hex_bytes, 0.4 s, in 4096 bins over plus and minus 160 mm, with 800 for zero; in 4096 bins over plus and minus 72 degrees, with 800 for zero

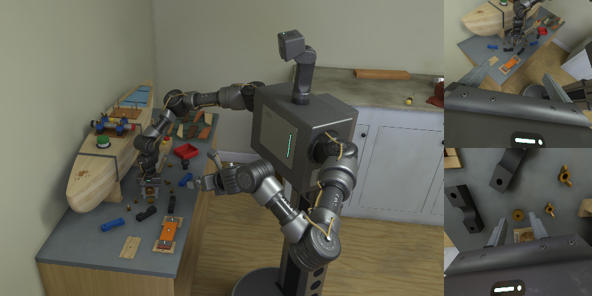R -298 1233 1559, 0 100 0, -100 0 -7, 46. L -20 786 1080, -38 57 73, 89 3 45, 110. Base. Camera 1273, 2 52 85, 100 -4 0

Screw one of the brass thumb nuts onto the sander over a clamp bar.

8008009088037FE7F194A800800800800800800000800800800
